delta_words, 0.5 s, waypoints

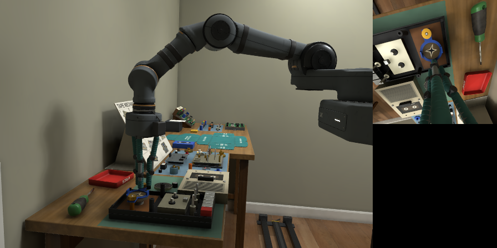R -117 284 854, -1 100 -1, -94 -1 -35, 20. Base. Camera 350, 0 13 99, 100 -3 0

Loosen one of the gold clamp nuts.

R right 0 tipaway 1 ccw 12 close 10 B500500500
